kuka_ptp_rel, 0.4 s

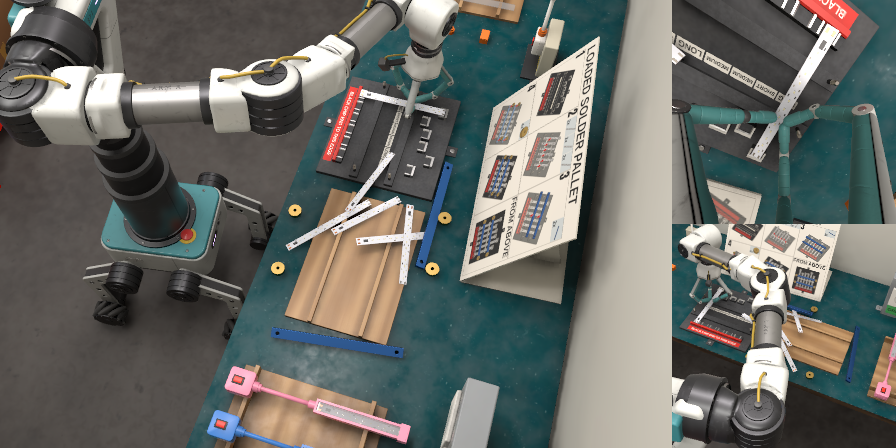R joints 95 -6 -103 59 100 -80 -17, 651 144 0, -7 2 -100, 16 99 0, 6, tips 0 -17 167, 5 3 167, -5 3 167. Torso joints 283. Base. Camera 674 -793 1253, -10 45 -89, 99 15 -4

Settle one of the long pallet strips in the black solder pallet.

PTP_REL {A1 -0.10, A2 -0.05, A3 0.04, A4 -0.28, A5 -0.05, A6 -0.04, A7 -0.20}
GRIP(0.0)
